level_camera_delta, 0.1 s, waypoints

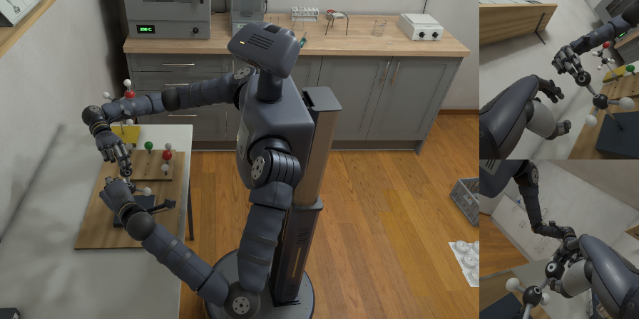R -338 813 886, 36 77 -52, 43 -64 -64, 32, tips 14 22 124, 23 68 125, 6 70 125, -10 43 56, -22 42 51. L -338 829 776, -41 74 53, 46 67 -58, 42, tips 15 -18 124, 24 -76 125, 6 -76 125, -10 -40 66, -21 -39 60. Base. Camera 1038, 2 65 76, 100 -4 0

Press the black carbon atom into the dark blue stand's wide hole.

R503503500501500501486t502521495i499489497m500489497r500499501l500500500 L500500499500500500499t500499500i500499500m500500501r500500500l501500499 B500500500
